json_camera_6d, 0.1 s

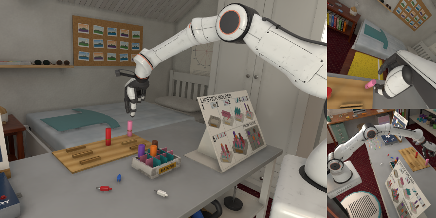R -159 11 1137, -8 96 28, -35 -29 89, 19, tips 21 38 177, 30 95 178, 1 62 105, -14 57 94, -30 55 84. Base. Camera 432, 7 -97 -24
{"arm": {"position": [-0.159, 0.011, 1.137], "rotation": [-0.933, 0.028, -0.359, -0.352, -0.290, 0.890], "gripper": 0.019, "thumb": [0.021, 0.038, 0.177], "index": [0.030, 0.095, 0.178], "middle": [0.001, 0.062, 0.105], "ring": [-0.014, 0.057, 0.094], "little": [-0.030, 0.055, 0.084]}, "base": [0.000, 0.000, 0.000]}

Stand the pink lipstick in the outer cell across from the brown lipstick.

{"arm": {"position": [-0.160, 0.027, 1.141], "rotation": [-0.933, 0.029, -0.359, -0.352, -0.289, 0.890], "gripper": 0.019, "thumb": [0.022, 0.038, 0.177], "index": [0.029, 0.095, 0.178], "middle": [0.001, 0.062, 0.105], "ring": [-0.014, 0.057, 0.094], "little": [-0.031, 0.056, 0.084]}, "base": [0.000, 0.000, 0.000]}
